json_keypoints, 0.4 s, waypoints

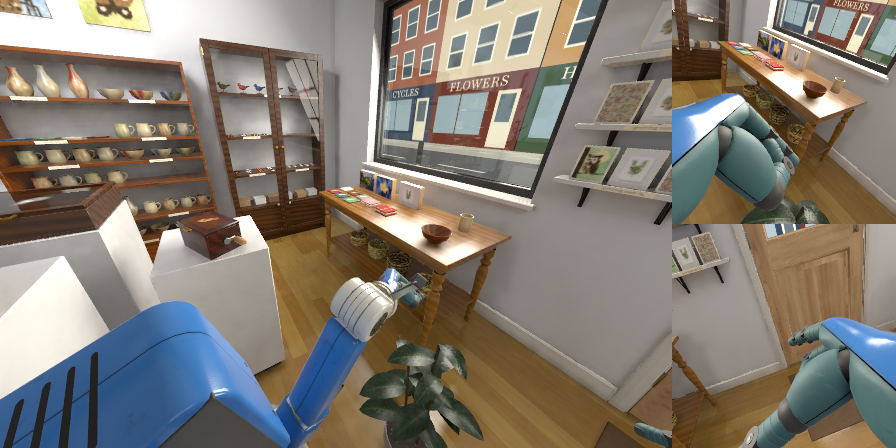R 533 -191 203, 65 51 -57, 62 -79 0, 92, tips 20 -27 117, 22 117 119, 6 44 74. L 534 182 203, 64 -51 -57, -62 -79 0, 0, tips 21 -44 81, 17 -47 124, 6 -43 74. Base. Head 42 25. Camera 121 59 566, 67 61 -42, 67 -74 0
{"right": {"points": [455.5, -252.2, 271.3, 498.3, -147.0, 203.0, 567.9, -235.4, 203.1], "thumb": [20.4, -27.0, 116.8], "index": [22.4, 117.1, 118.9], "middle": [6.0, 43.7, 74.5]}, "left": {"points": [456.8, 242.8, 271.3, 528.0, 173.8, 203.0, 540.3, 189.5, 202.9], "thumb": [21.0, -43.9, 80.7], "index": [17.4, -46.7, 124.2], "middle": [6.1, -43.2, 74.1]}, "base": [0.0, 0.0, 0.000], "head": [0.734, 0.438]}

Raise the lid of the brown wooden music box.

{"right": {"points": [456.0, -251.6, 271.3, 498.0, -146.0, 203.5, 568.2, -233.2, 203.4], "thumb": [20.3, -27.5, 116.2], "index": [21.9, 117.2, 118.9], "middle": [6.1, 43.7, 74.7]}, "left": {"points": [456.6, 244.7, 270.7, 527.8, 175.4, 202.7, 540.2, 191.1, 202.6], "thumb": [21.1, -44.3, 81.0], "index": [17.1, -47.6, 124.8], "middle": [6.2, -43.0, 74.6]}, "base": [-3.9, 109.6, -0.141], "head": [0.736, 0.438]}
